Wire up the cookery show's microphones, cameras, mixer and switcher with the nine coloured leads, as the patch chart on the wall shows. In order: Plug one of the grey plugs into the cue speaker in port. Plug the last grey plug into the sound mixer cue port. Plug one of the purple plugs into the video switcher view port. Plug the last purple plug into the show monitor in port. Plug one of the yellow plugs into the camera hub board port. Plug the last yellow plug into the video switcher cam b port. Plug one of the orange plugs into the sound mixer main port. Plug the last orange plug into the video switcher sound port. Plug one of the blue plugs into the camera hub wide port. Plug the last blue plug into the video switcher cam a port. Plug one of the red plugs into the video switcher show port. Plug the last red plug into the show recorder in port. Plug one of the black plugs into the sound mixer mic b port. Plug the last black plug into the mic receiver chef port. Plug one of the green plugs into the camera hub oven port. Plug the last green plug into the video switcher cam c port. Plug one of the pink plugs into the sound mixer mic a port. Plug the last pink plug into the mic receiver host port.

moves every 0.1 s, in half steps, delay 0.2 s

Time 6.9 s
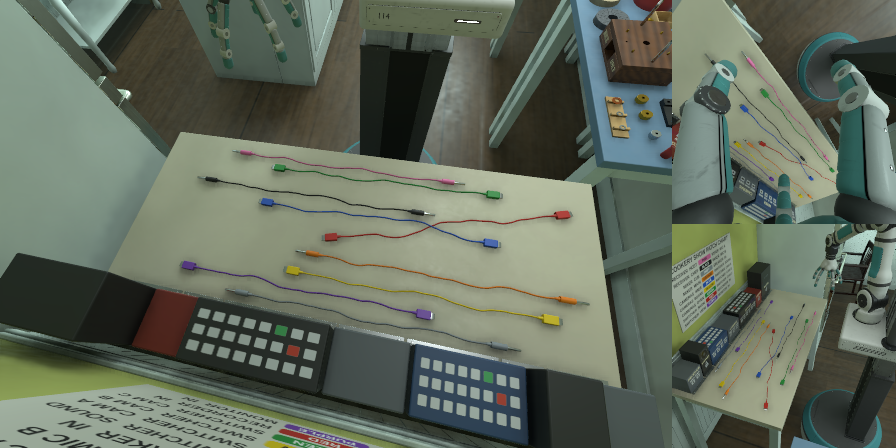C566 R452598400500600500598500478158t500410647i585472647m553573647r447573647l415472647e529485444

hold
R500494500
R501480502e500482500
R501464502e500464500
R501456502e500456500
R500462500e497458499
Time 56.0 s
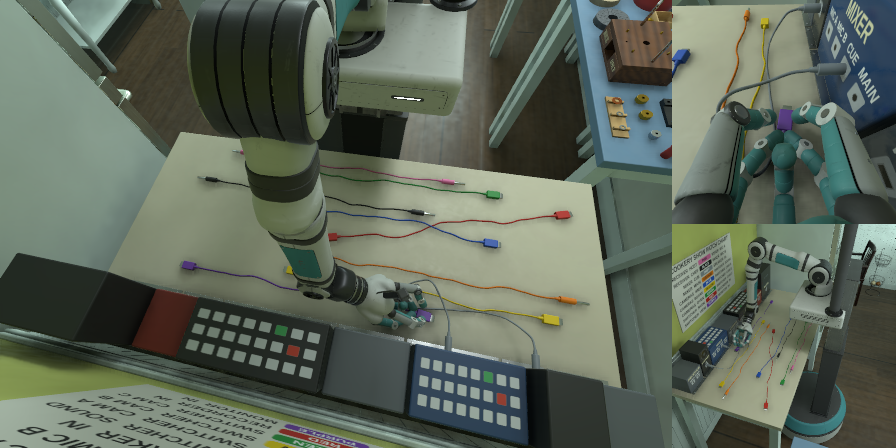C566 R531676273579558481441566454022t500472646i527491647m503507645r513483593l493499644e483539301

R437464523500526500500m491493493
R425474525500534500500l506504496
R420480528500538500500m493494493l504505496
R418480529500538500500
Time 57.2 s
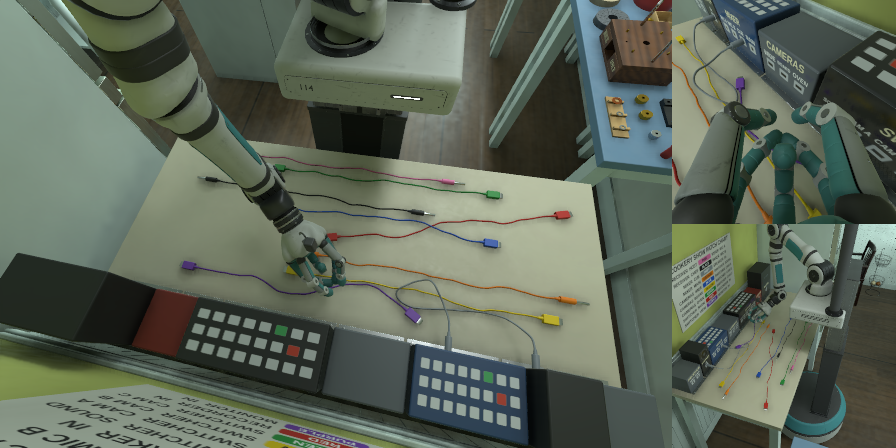C566 R482661288544557431425566507021t500472646i527491647m498506642r513483593l491497645e448524323

R421502527500538500500
R420502525500538500500
R421504527501536502500
R421506527501536502500
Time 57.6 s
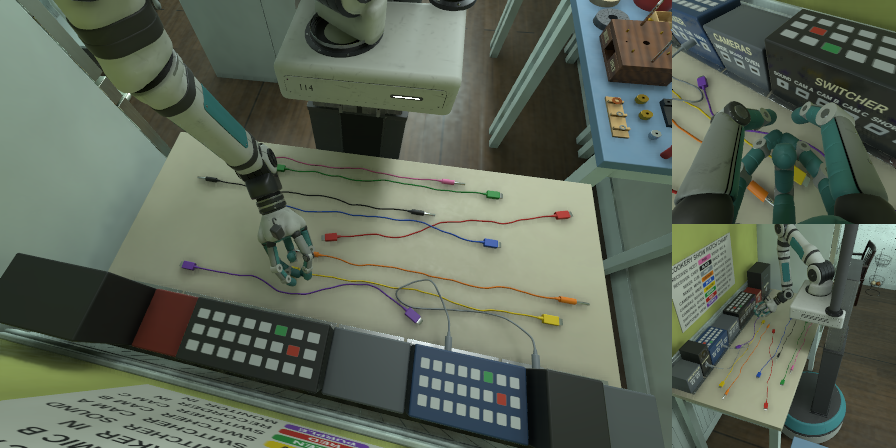C566 R464662293524557422431567528021t500472646i527491647m498506642r513483593l491497645e438525332

R420504525500538500500
R422504524500538500500
R426504522501536502500
R430506518499534503500
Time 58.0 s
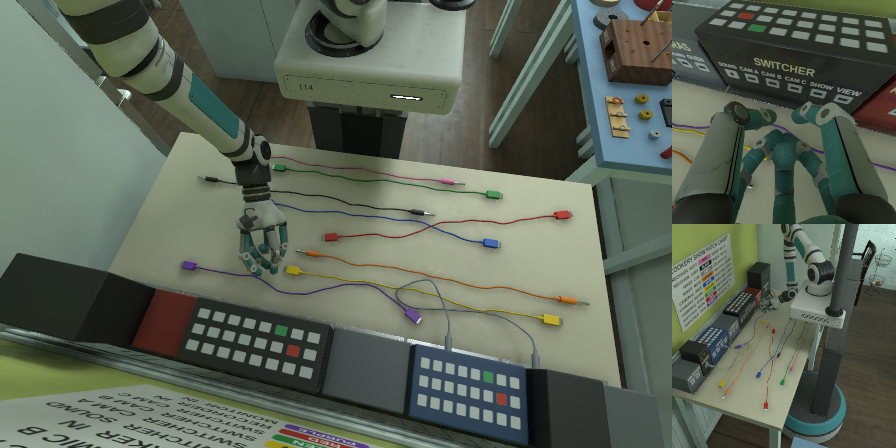C566 R446663298502558418441566546021t500472646i527491647m498506642r513483593l491497645e431527340

R443508508498528501500
R461512499500520500500
R477514487
R490516478
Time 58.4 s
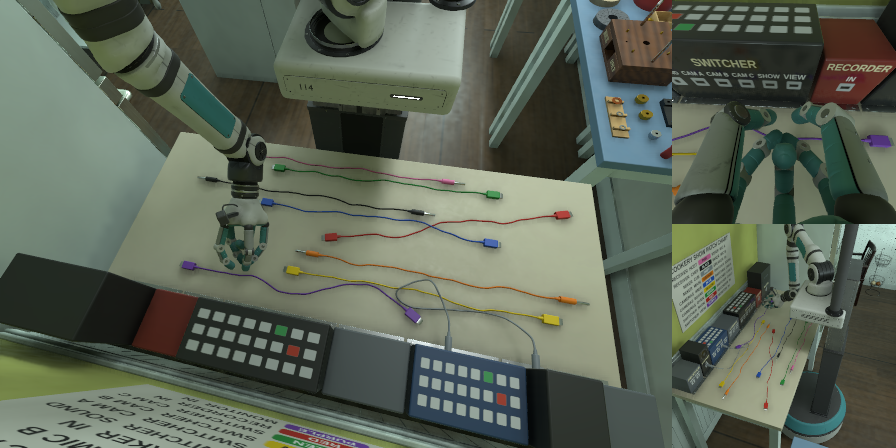C566 R433665300485557419451567556021t500472646i527491647m498506642r513483593l491497645e429529342

R496514480500502500500
R499510485
R501506493
R499502498
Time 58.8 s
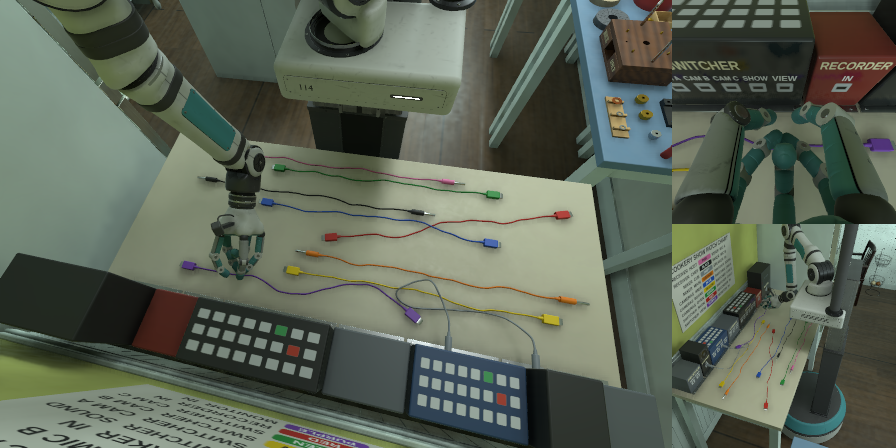C566 R431668296484557420452566557021t500472646i527491647m498506642r513483593l491497645e430532338

hold
R501498502
hold
hold
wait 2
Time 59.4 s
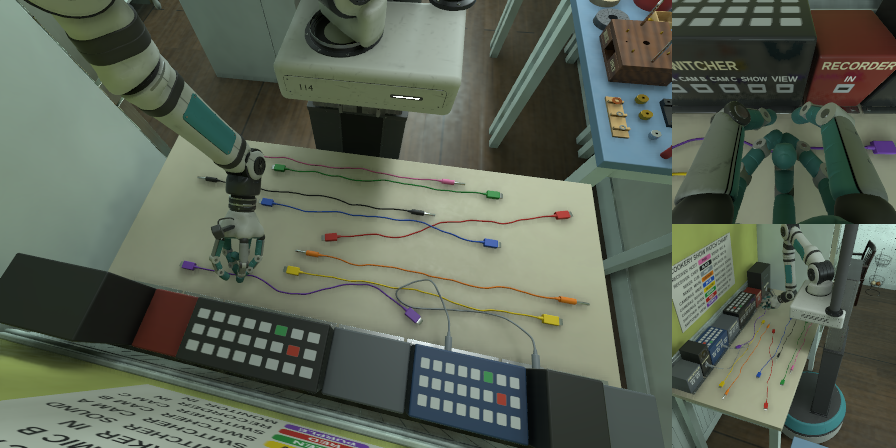C566 R431669295484557420452566557021t500472646i527491647m498506642r513483593l491497645e430532337

hold
R503498501
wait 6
Rm509504504l497499502
hold
Rm508503504
hold
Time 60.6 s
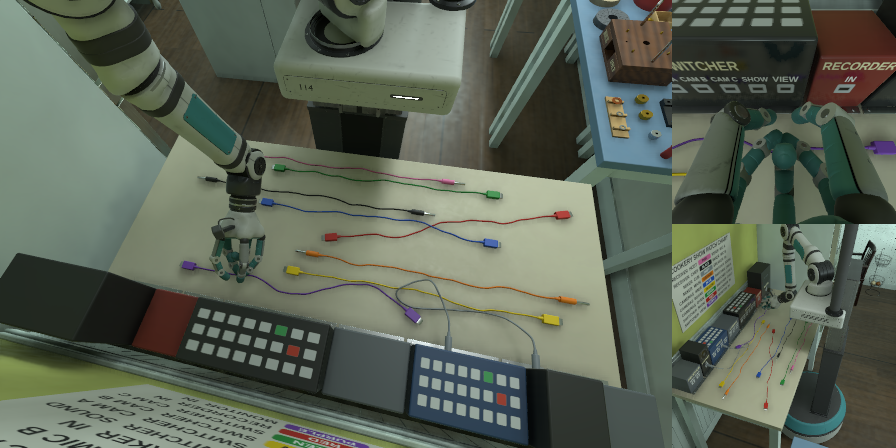C566 R431669295483557420452566557022t500472646i527491647m502507644r513483593l491497645e430532337

hold
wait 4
R503492505
R505484509
R514474508500496500500
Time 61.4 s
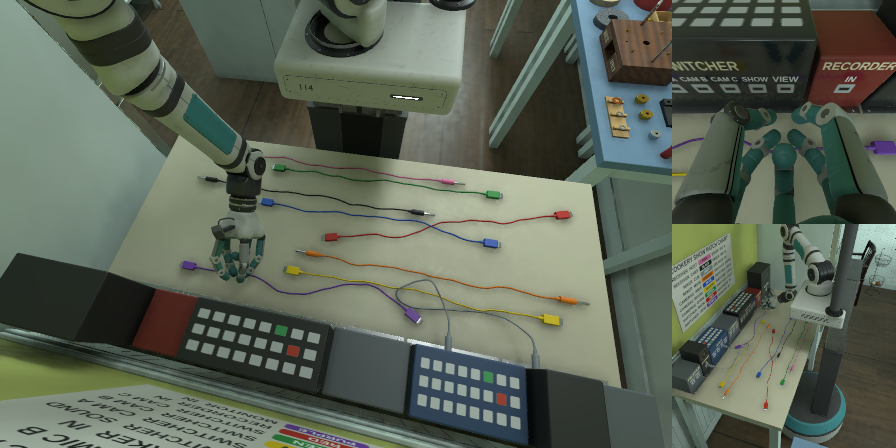C566 R431669295484557420452566557025t500472646i527491647m507510647r513483593l489496646e430532337

R530470509500490500500
R555472504500480500500
R576480497500472500500
R591488491500466500500
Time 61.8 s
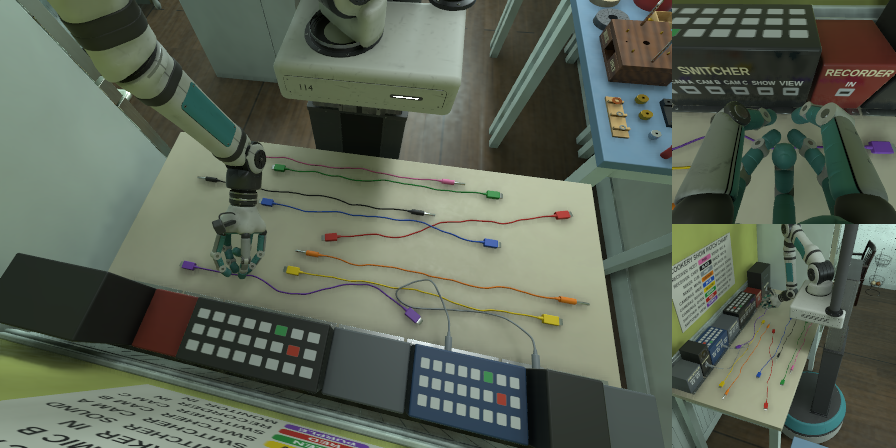C566 R436664296488558419449566555025t500472646i527491647m507510647r513483593l489496646e432526339

R603494489500462500500
R608496489500460500500
R608496489498460501500
R607500487497462499500
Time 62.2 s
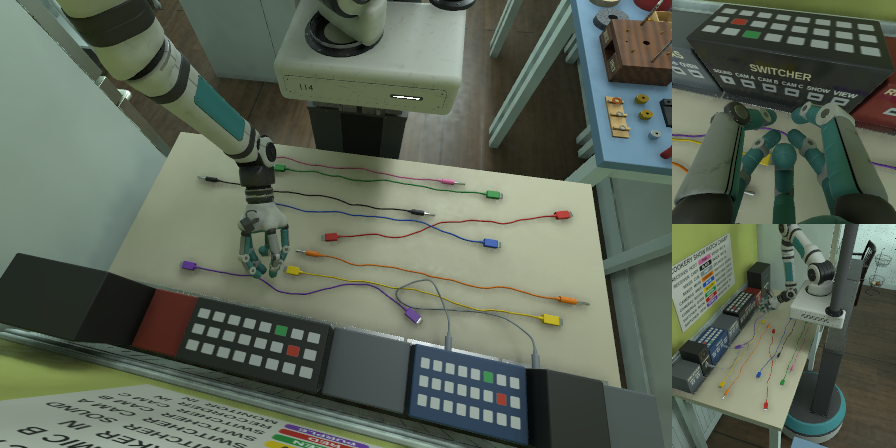C566 R457661294508558419436566541025t500472646i527491647m507510647r513483593l489496646e439525332

R607504487499462498500
R604506486500460500500
R604508486500460500500
R605510488499460498500
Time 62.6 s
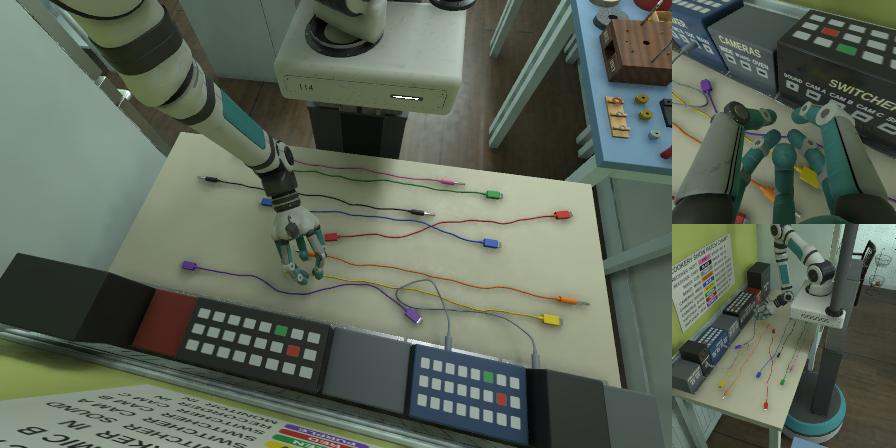C566 R481662291531558424428566521025t500472646i527491647m507510647r513483593l489496646e450527321

R604512486499462498500
R597516486500466500500
R585522485500470500500
R563530486500480500500
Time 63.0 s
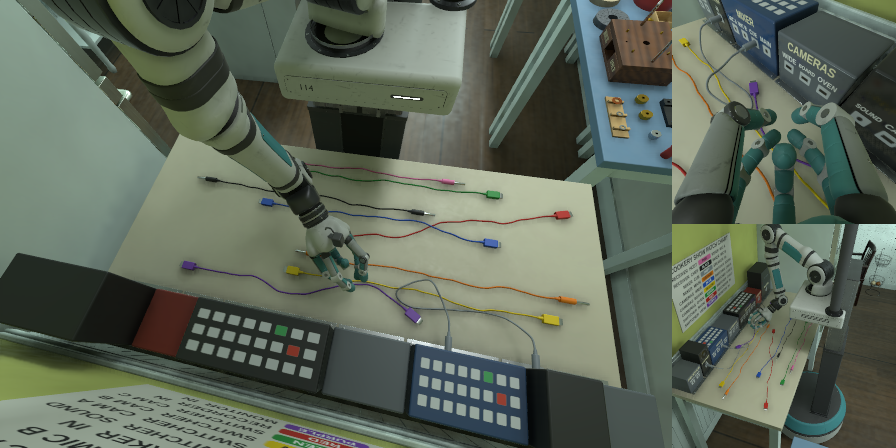C566 R504665288551558436425566499025t500472646i527491647m507510647r513483593l489496646e466529310

R542534486499488498500
R524530489499494498500
R511524492
R503512496
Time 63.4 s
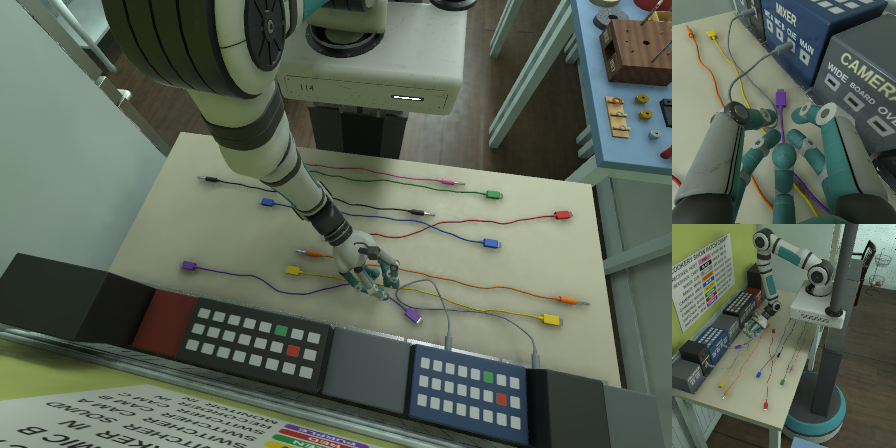C566 R517672285559557444426566489025t500472646i527491647m507510647r513483593l489496646e475536304

R500502500
hold
hold
hold
hold
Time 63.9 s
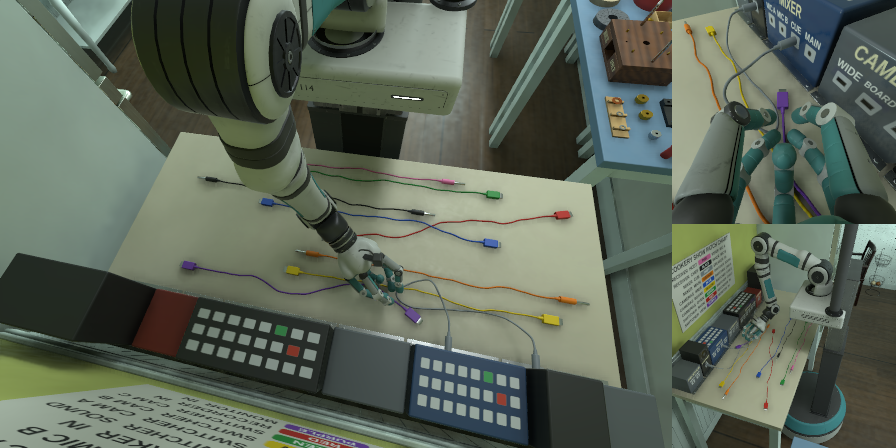C566 R518674284559557444426566489025t500472646i527491647m507510647r513483593l489496646e476538303

R496500502
hold
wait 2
R505498497
R514498488
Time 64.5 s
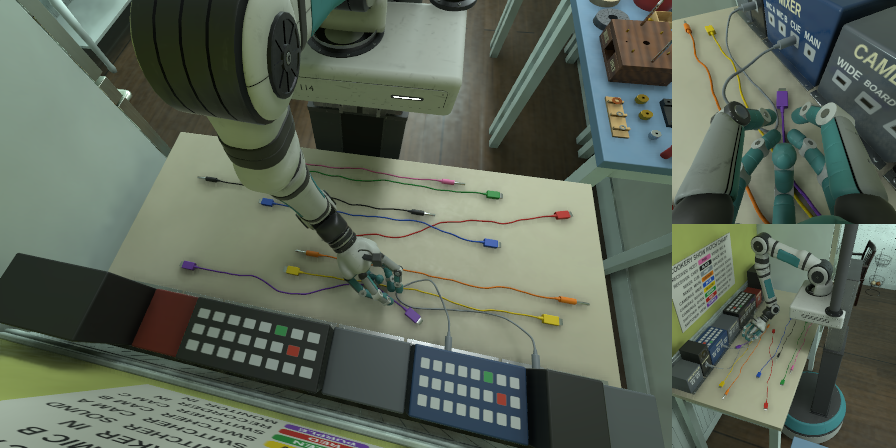C566 R518674284559557444426566489025t500472646i527491647m507510647r513483593l489496646e476538303

R527502478
R533508473
R531518474
R523524480502500499500
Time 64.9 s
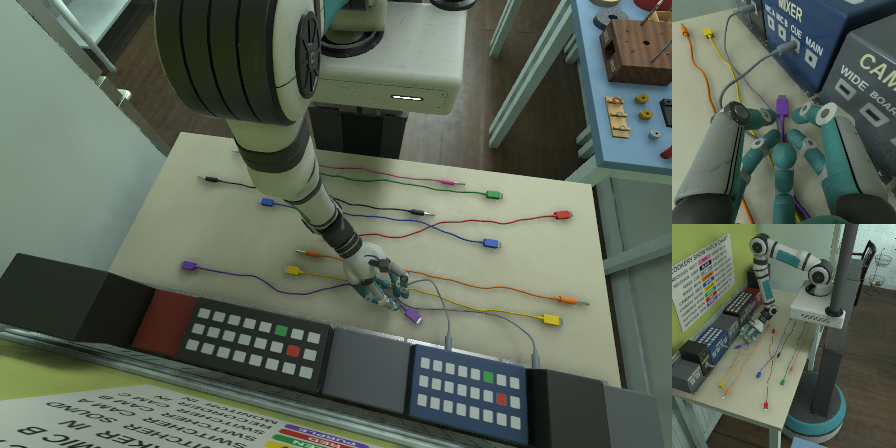C566 R523675279560557444426566489025t500472646i527491647m507510647r513483593l489496646e483539302

R515524490
R506520494500500500500
R502512499
R500508500m499502500
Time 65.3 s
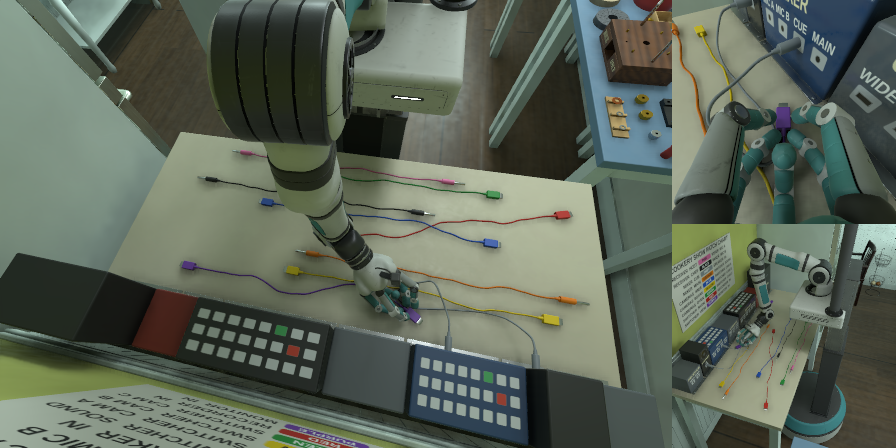C566 R527681276560558444426566489025t500472646i527491647m508508646r513483593l491494645e487543300

R502508499m498504501
Rm497507501
Rm495510502
Rm495512503
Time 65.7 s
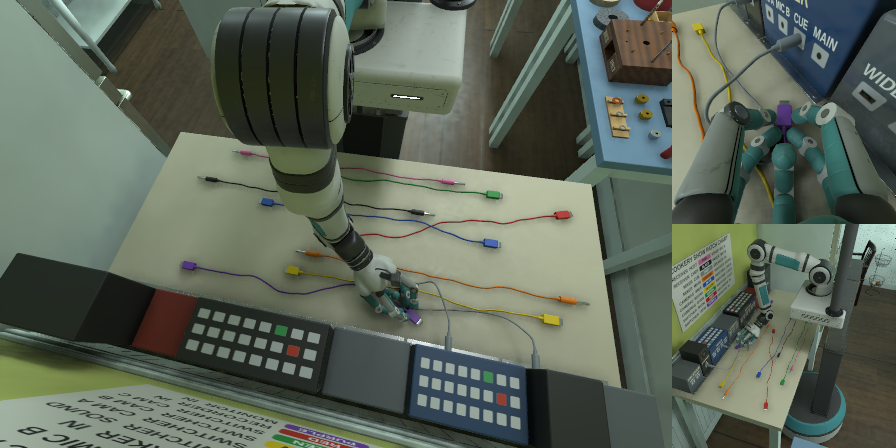C566 R527681276560558444426566489025t500472646i527491647m508507645r513483592l493493645e488544300

Rm495507503l510508494
Rm497503502l512508491
Rm498502501l512508491
Rm489490491l511509490
Rl510511490
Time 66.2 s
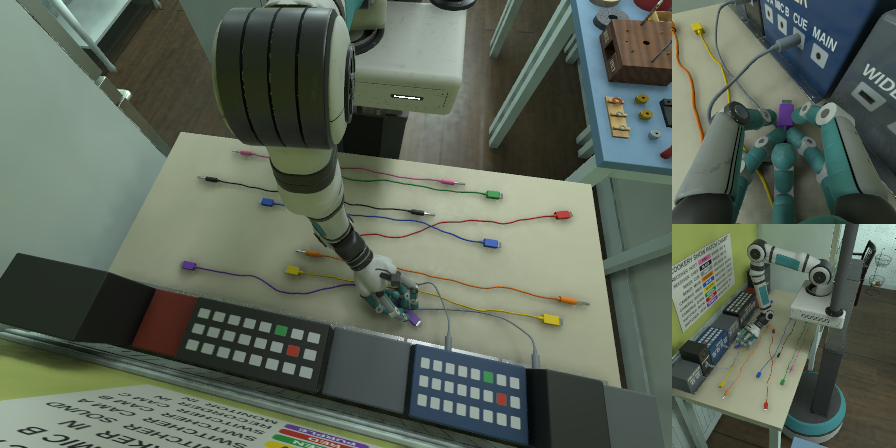C566 R527681276559558444426566489024t500472646i527491647m508506646r513482591l497496642e488544300

Rl510512490
Rm489492492
Rl510511490
hold
Rm490492492
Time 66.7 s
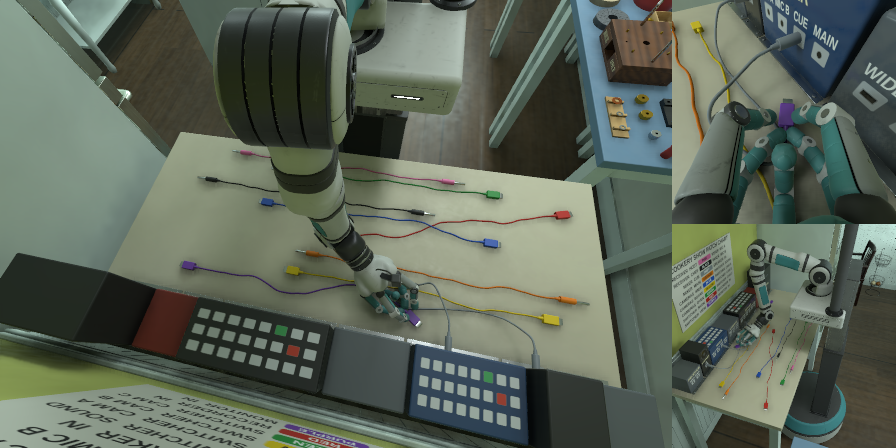C566 R527681276559558444425566490024t500472646i527491647m508505645r513482591l498496642e488544300

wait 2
R501496502
R498488501
R495470503
R485454506497504499500
R464448513497512499500
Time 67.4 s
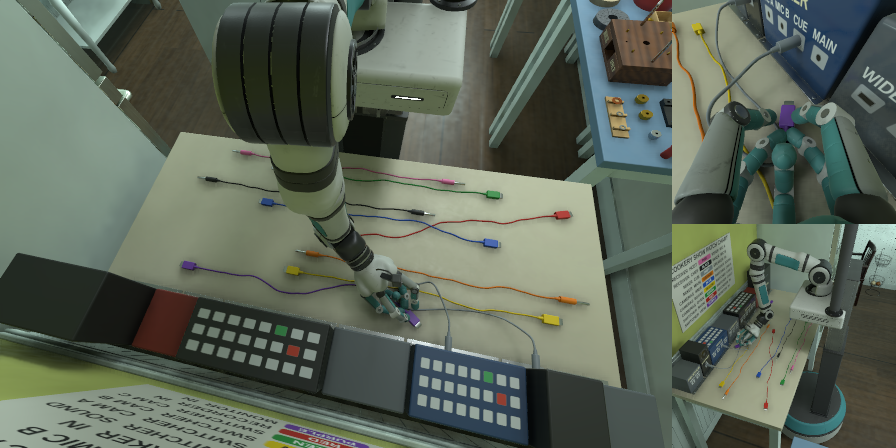C566 R526679276559558444426566490023t500472646i527491647m508506645r513483593l497499642e488541300

R443450520499518498500
R419460526500524500500
R404470530500530500500
R397474533500532500500
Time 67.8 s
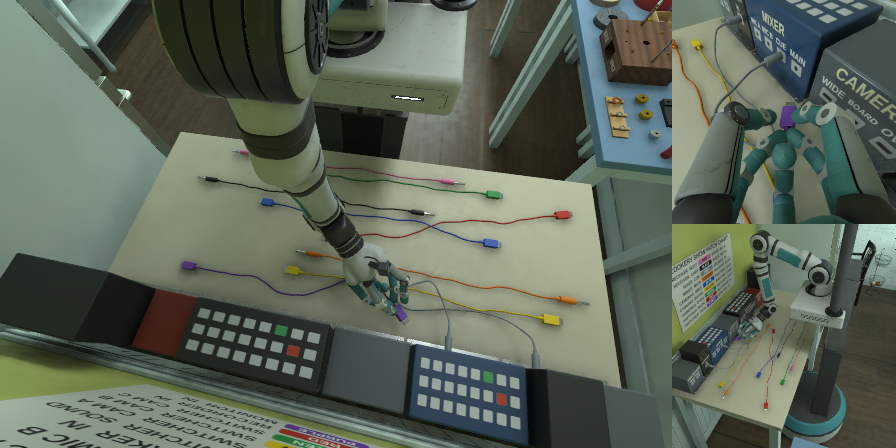C566 R515669279552558437425566499023t500472646i527491647m507506645r513483593l496499642e478532305

R397476533500534500500
R397478533500534500500
R396478532500532500500
R396484532500532500500
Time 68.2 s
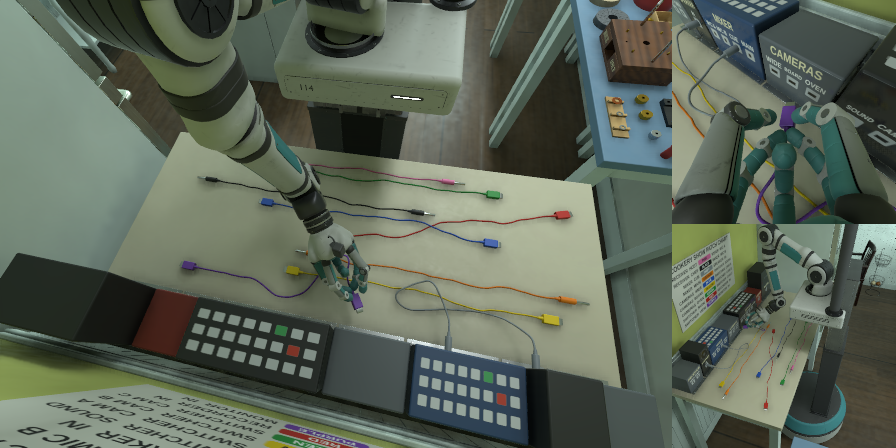C566 R492664286535558426427566517023t500472646i527491647m507506645r513483593l496499642e460528313

R396490532500534500500
R396498532500534500500
R396502532498534501500
R396506532498534501500
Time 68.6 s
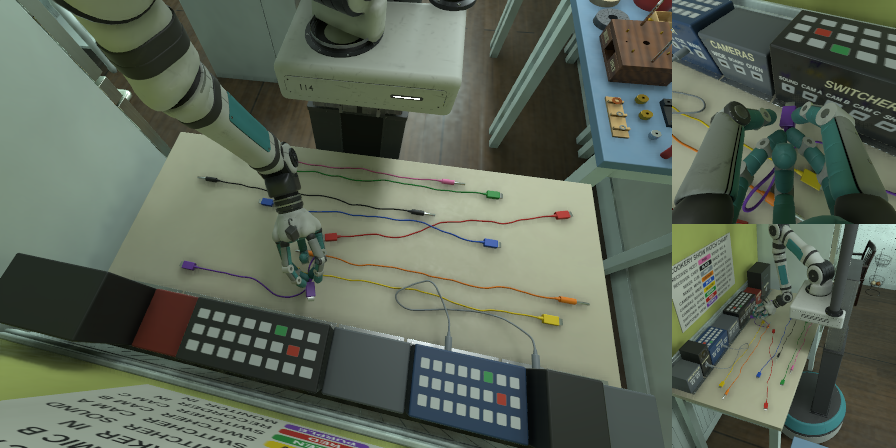C566 R469662292516558420434566534023t500472646i527491647m507506645r513483593l496499642e444526326

R396506530501534502500
R397506529501534502500
R405506527500532500500
R425510516500526500500
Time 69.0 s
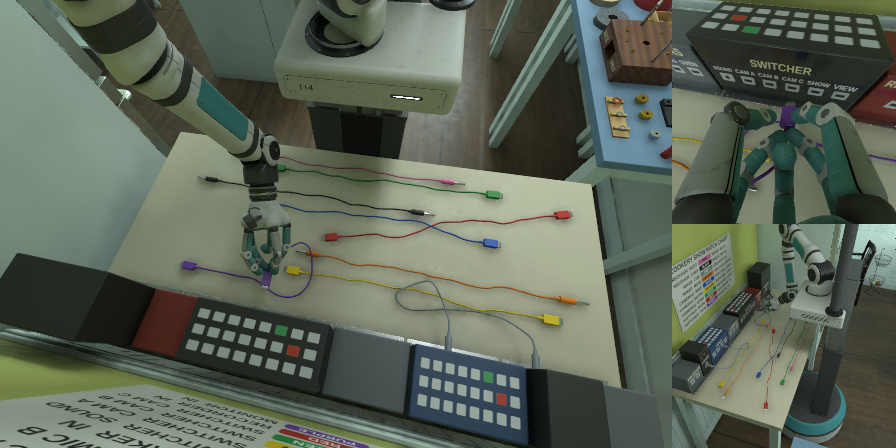C566 R446663298496557418444566550023t500472646i527491647m507506645r513483593l496499642e432527338

R444512501500518500500
R468516488501510502500
R484516479
R496514480
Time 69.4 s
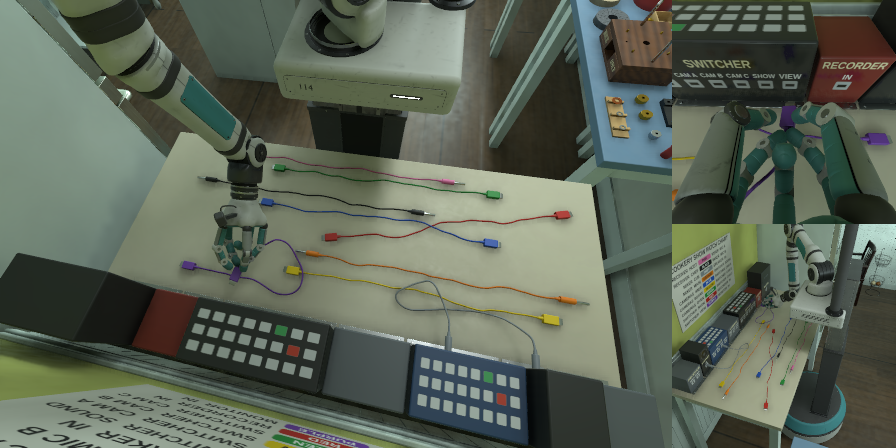C566 R432666299484557420452566557023t500472646i527491647m507506645r513483593l496499642e429530341

R497510486
R501506493
R501502497
R500500500
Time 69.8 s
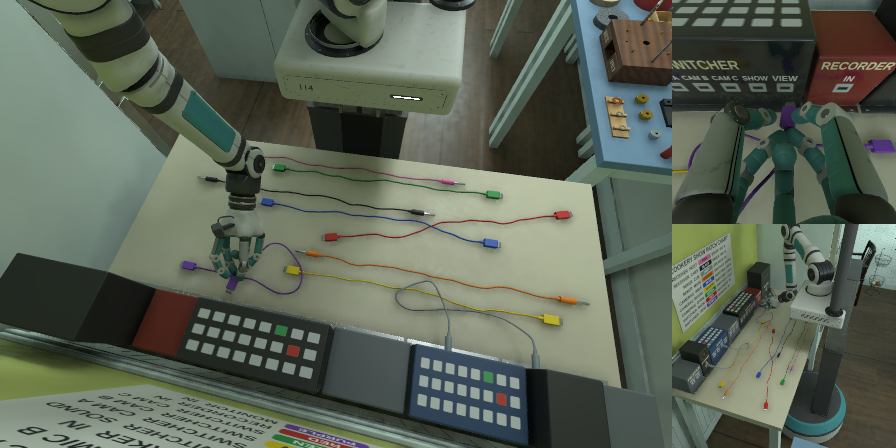C566 R431669295484558420451566557023t500472646i527491647m507506645r513483593l496499642e430532338

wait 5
R504498503
hold
hold
hold
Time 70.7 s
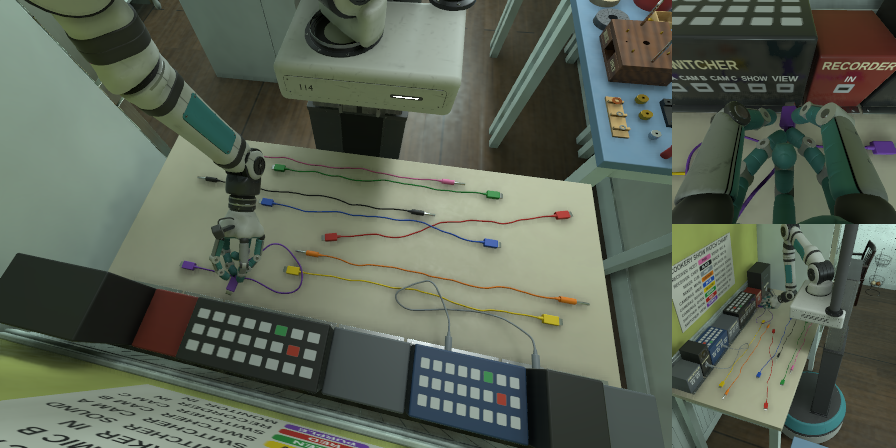C566 R431669295484558420451566557023t500472646i527491647m507506645r513483593l496499642e430532337

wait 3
R499498498498500496500
R498498496495496491500
R496500493492492486500
R494502489489490481500
R494502485488490479500
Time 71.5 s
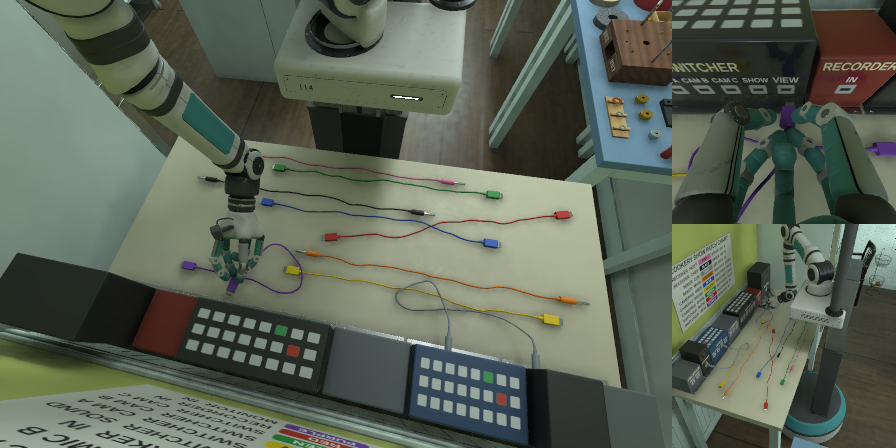C566 R431669294488556418453569555023t500472646i527491647m507506645r513483593l496499642e428533340

R493500483489490481500
R494498485491492484500
R496498489494494489500
R499498489
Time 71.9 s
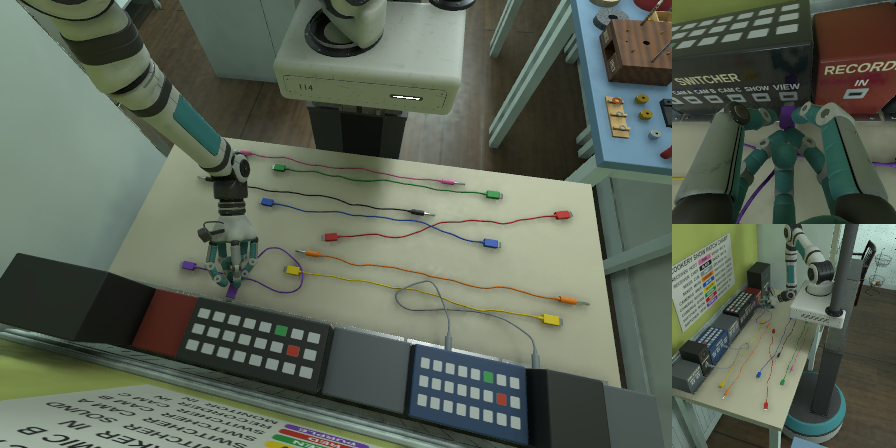C566 R430669290501551414460579546023t500472646i527491647m507505645r513483593l496500642e425536343

R499498489
R499496489
R499496489
R501498490498500501500m492489492l513504490
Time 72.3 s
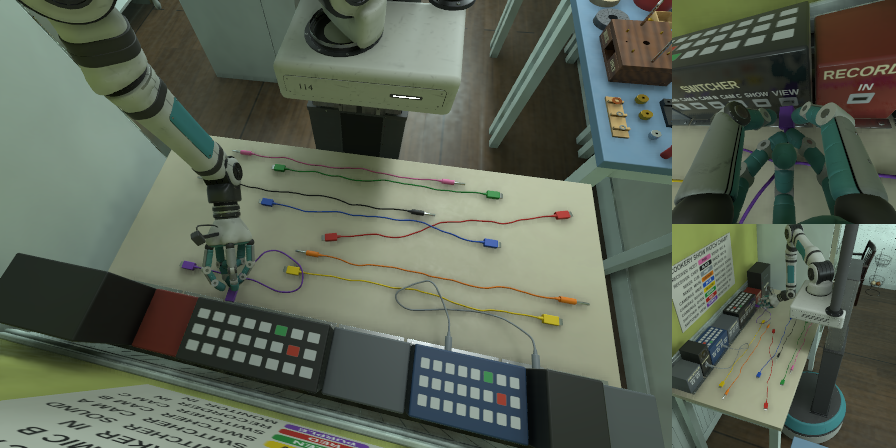C566 R429669289505549413463581544023t500472646i527491647m507507645r513483593l495502642e425537343

R501498490
hold
hold
R501498493
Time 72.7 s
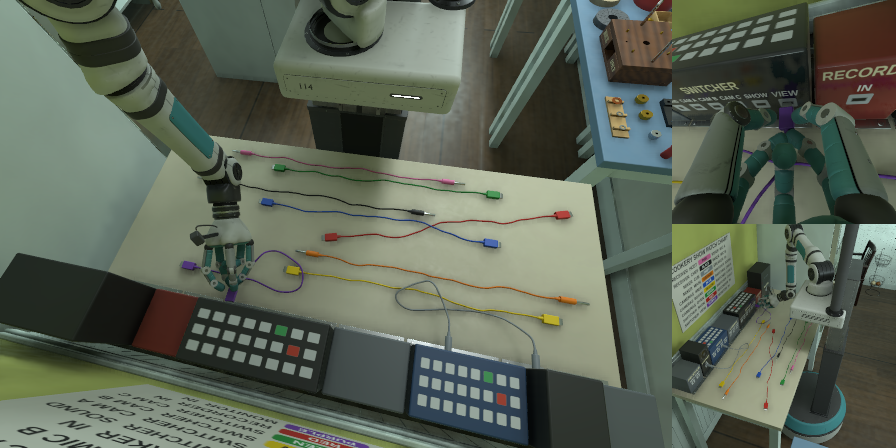C566 R429669289504549413463582544024t500472646i527491647m506508645r513483593l495503642e425536343

R503498496
R505500504
R505500513
R506500519
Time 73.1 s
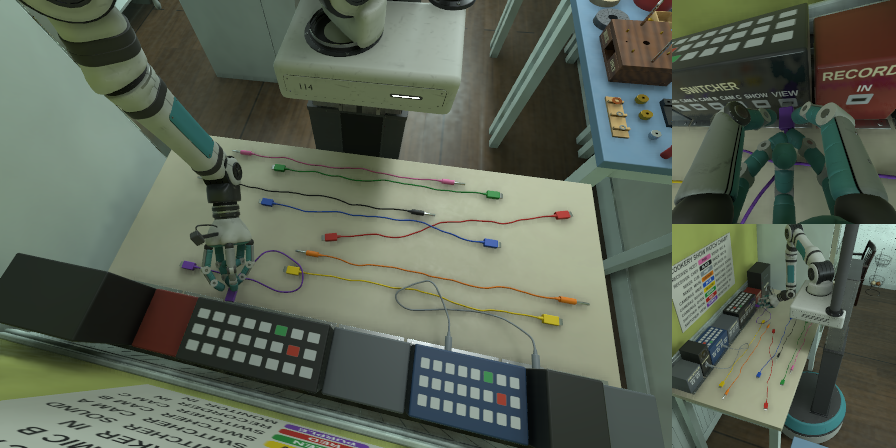C566 R430669289505549413463582544023t500472646i527491647m507507645r513483593l496502642e425537343

R506498524m490492492
R506498519
R504498511m489492492
R501498506
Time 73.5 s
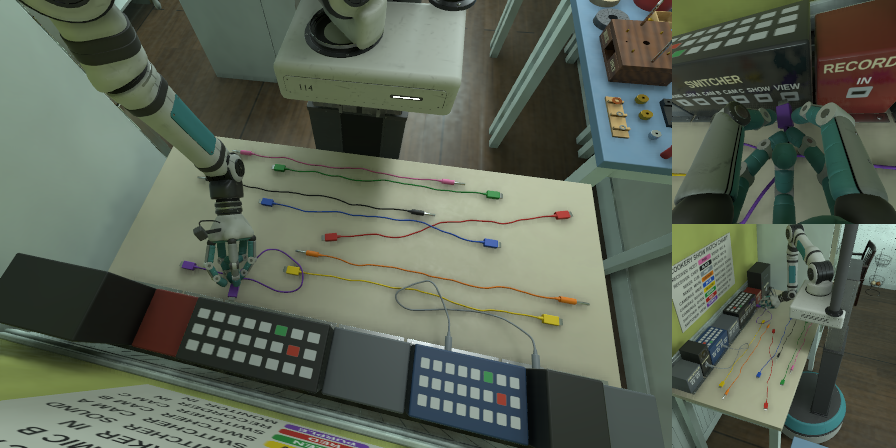C566 R431669293505549413462582544023t500472646i527491647m508505645r513483593l497501641e423537346

hold
R501498502
hold
hold
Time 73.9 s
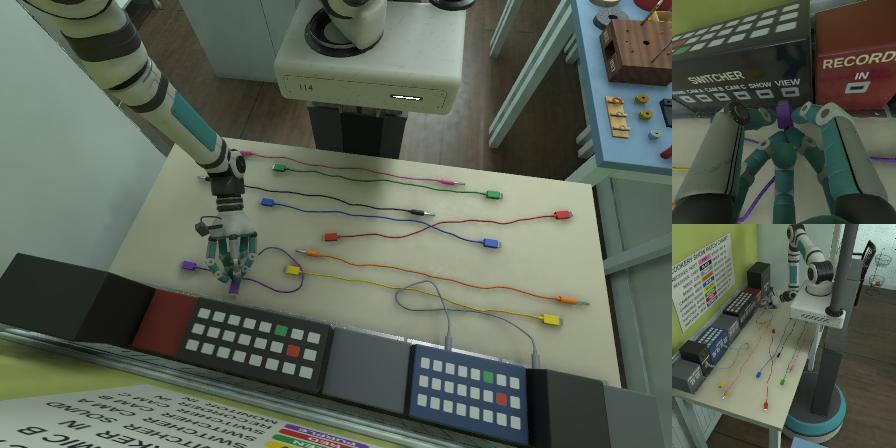C566 R431669294505549413462582544023t500472646i527491647m508505645r513483593l497501641e423537346

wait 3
R502492504
R502482508
R502468512
R505460518501500502500
R506460524503502505500
R509468534506502511500
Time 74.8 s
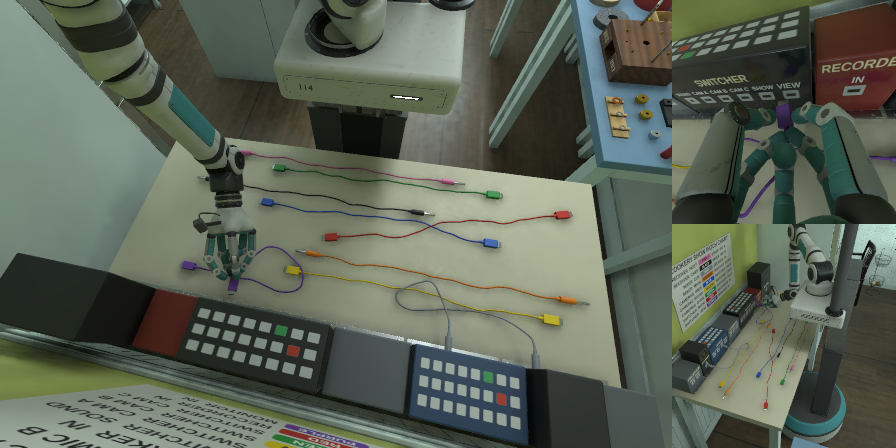C566 R431665296504549413462581544023t500472646i527491647m508505645r513483593l497501641e424531349

R512482543510504518500
R516498550511508524500
R519508560511508524500
R520516566510508518500
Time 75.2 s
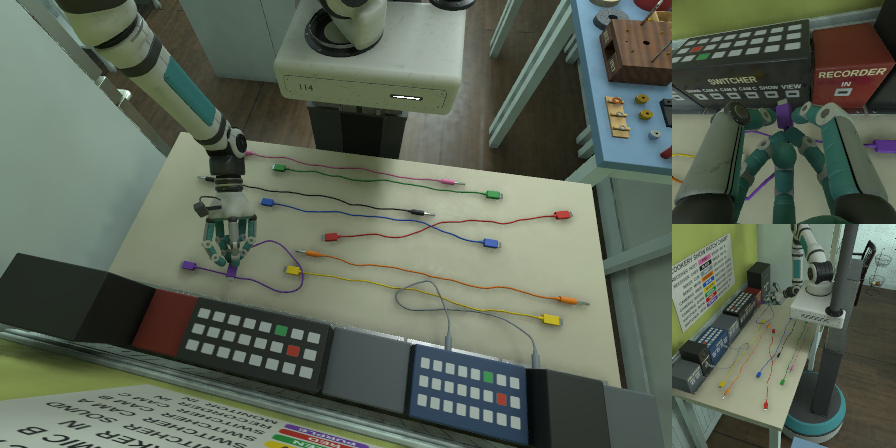C566 R433660303497554416456575549023t500472646i527491647m508505644r513483593l497501641e425525352

R518520566506508511500
R516524562503508505500
R513528552501506502500
R510530540
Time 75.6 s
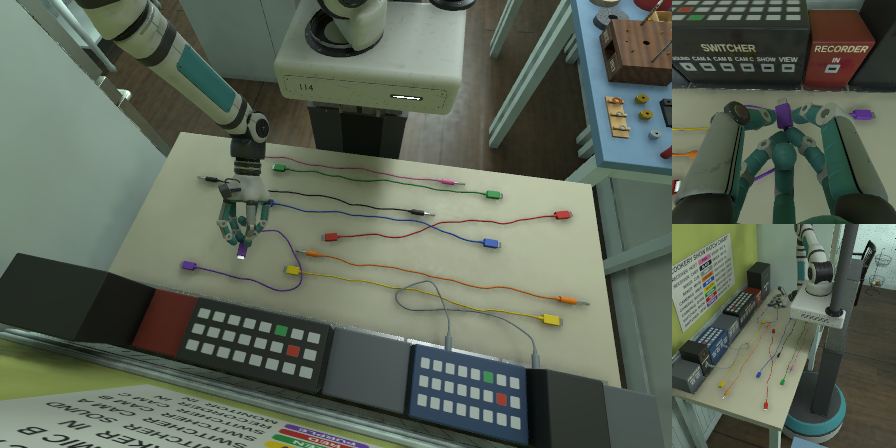C566 R436664317485557419451566556023t500472646i527491647m508505644r513483593l497501641e419531361

R507532530
R508534527
R505534527
R505532527
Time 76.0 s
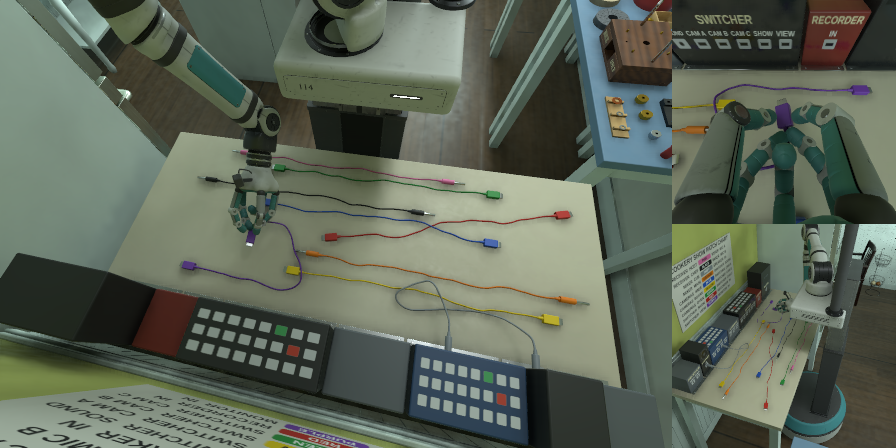C566 R438670325484557420452566557023t500472646i527491647m508505644r513483593l497501641e414540370

R505528522
R505524518
R503518510
R502510504
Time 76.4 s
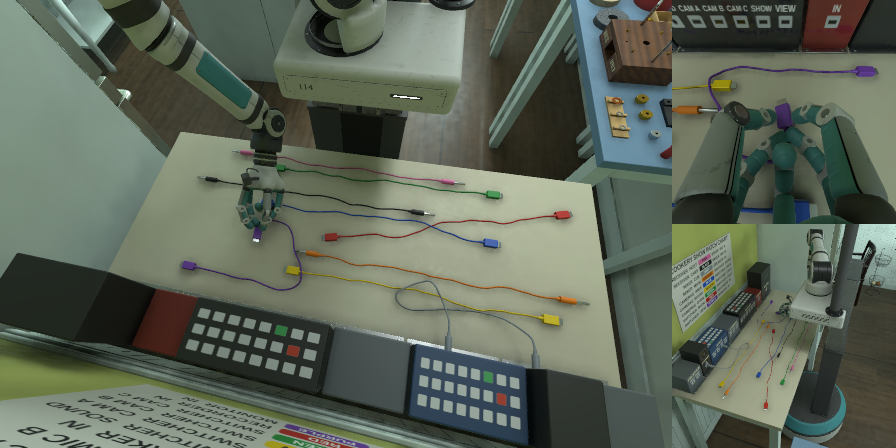C566 R439677331484557420452566557023t500472646i527491647m508505644r513483593l497501641e411548378

R503504501
R503502501r499501502
Rr498502504
Rm489491491r497503506
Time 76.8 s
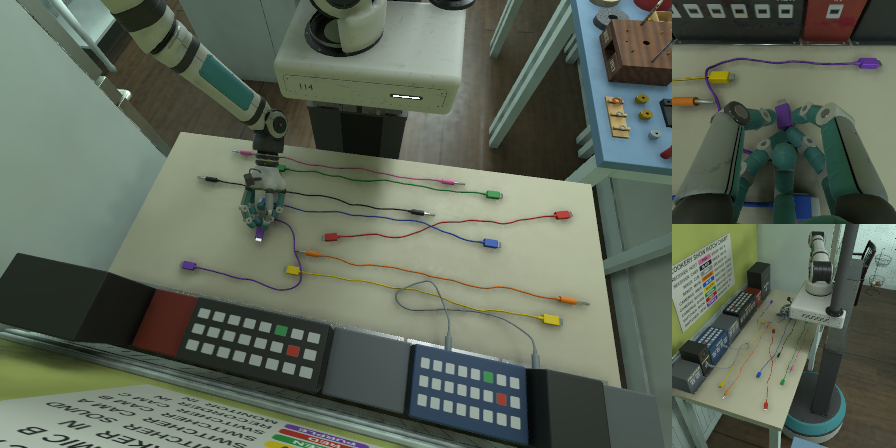C566 R439679332484558420452566558024t500472646i527491647m508505644r513482591l497501641e411549378

Rm503504500r496503507l492498503
Rm504506500r496503507l494498501
Rr496504507l494498501
Rm504505500r497504507l494498500
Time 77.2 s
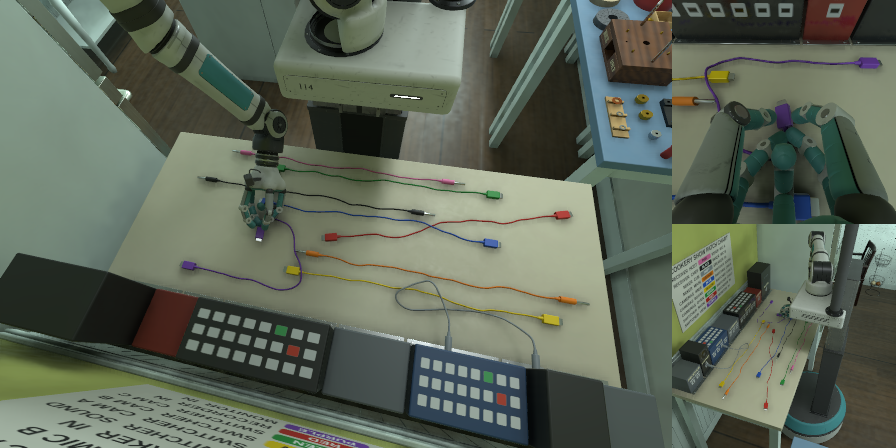C566 R439679331484558420452566558024t500472646i527491647m509506644r512483593l493500642e411548378

Rm504505500r497504507l494498500
Rm504505500r498504508l494498500
Rm504506500l494498500
Rm504506499r498503507l494498500
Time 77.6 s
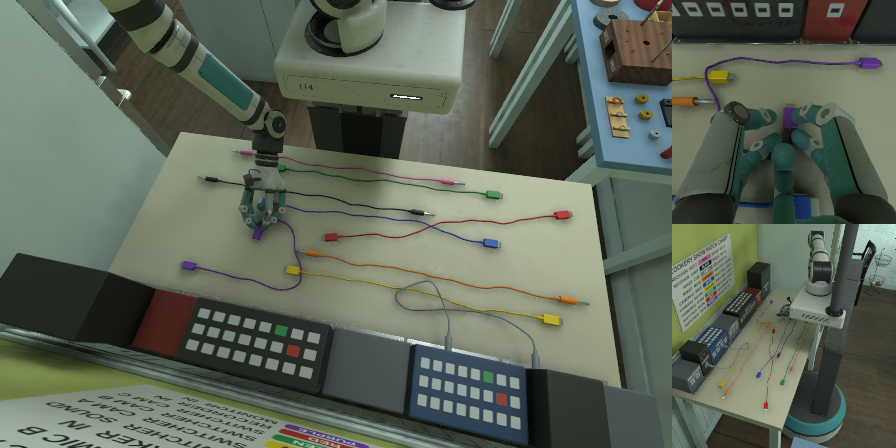C566 R439679331484559421452565558029t500472646i527491647m514513644r512483593l487498642e411548378

Rm504505499l493498500
Rm504505499r498502505l492497501
Rm505506500r498502504l491497502
Rm505507500r498501502l490497502
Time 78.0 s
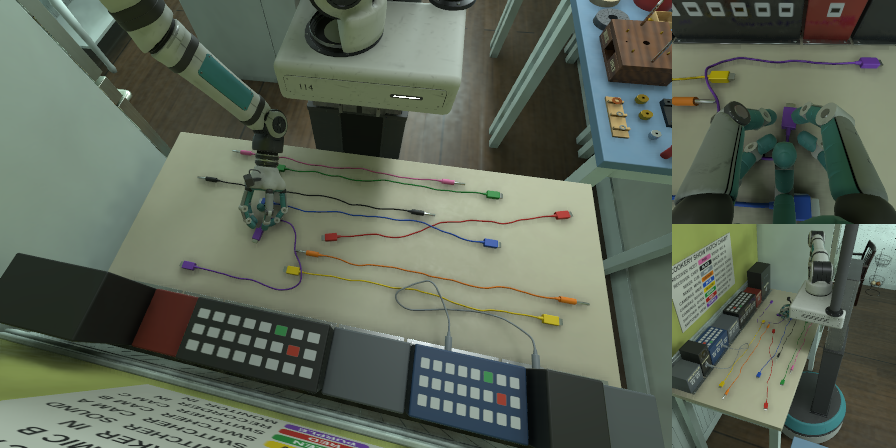C566 R439679331484559421452565558034t500472646i527491647m518519643r512483595l480496642e411548378

Rm505508501r498501501l490497502
Rm505507500r497501500l490497501
R503498501m503505500l491497501
R503492501r498502502l489497501
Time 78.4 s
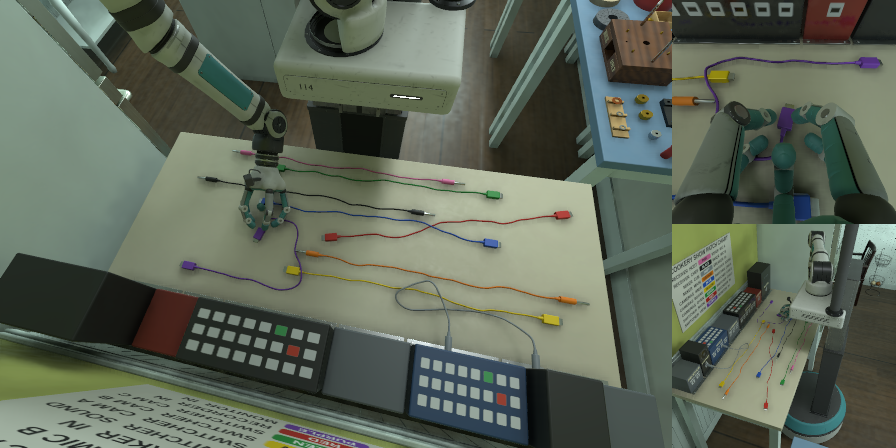C566 R439679331484559421452565558041t500472646i527491647m524527643r512483592l470492644e411548378

R503482505r499502504l488497502
R504476511m500500501r501501502l494498501
R505478522m499501502r502499500l501499501
R508484532m498501503l504500501
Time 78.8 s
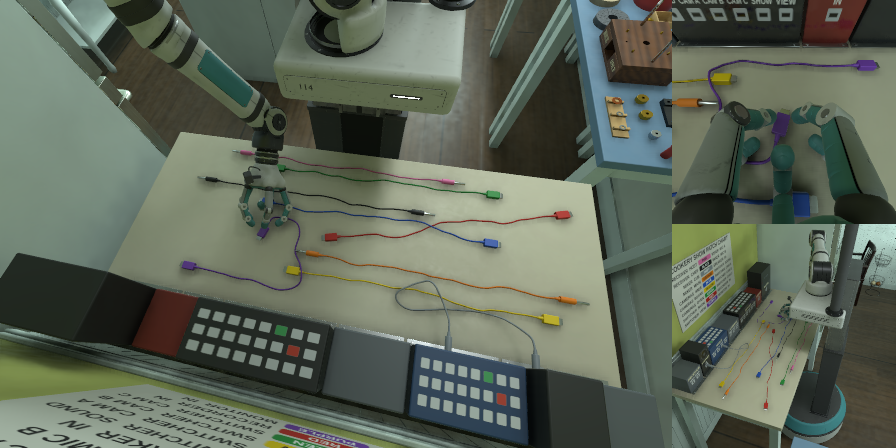C566 R439676333484558420452566558041t500472646i527491647m526529643r510485595l458489645e411546381

R509490541m498501502r501499498l504500501
R511494542l503500501
R509498534m499501501
R505500522
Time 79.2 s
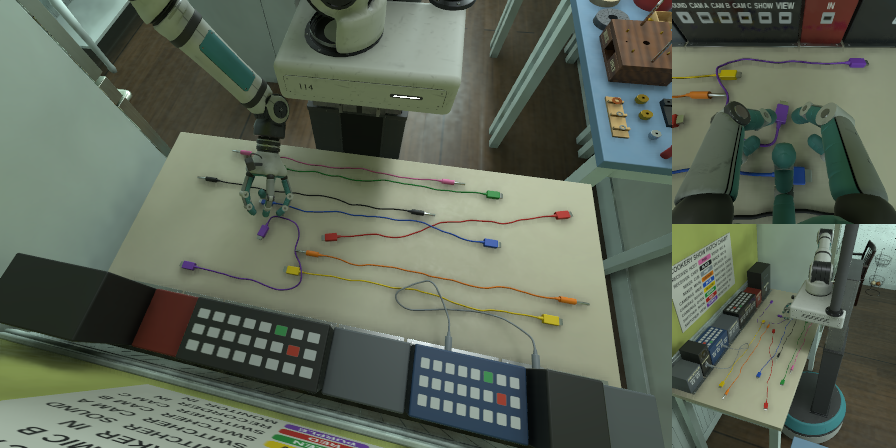C566 R441674341483558420452566557043t500472646i527491647m524531646r512484594l462488647e412544395

R504500511
Rm499500500
hold
hold
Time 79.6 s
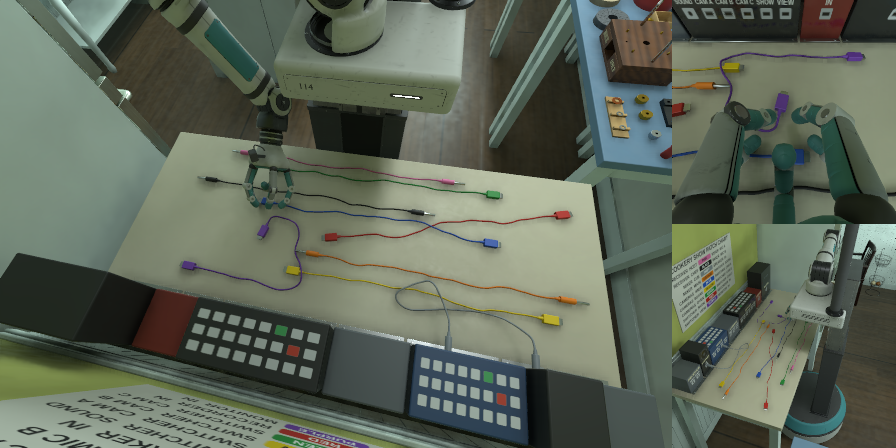C566 R442674344484558420452566557043t500472646i527491647m523532647r512484593l463488647e413544401

hold
hold
R501500497
hold
hold
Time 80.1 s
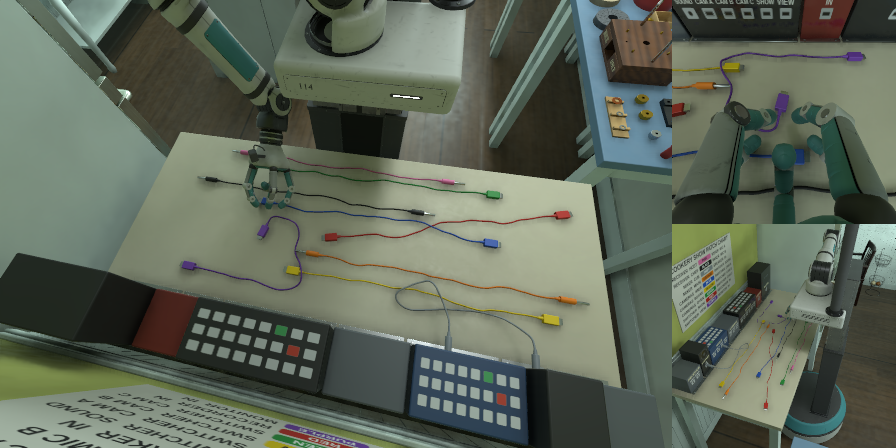C566 R442674344484558420452566557043t500472646i527491647m523532646r512484593l463488647e413544401

R500500500
hold
Rm497496500l504501500
Rm496495502l506502502
Rm496495502l506502502
Rm496494501l506502501
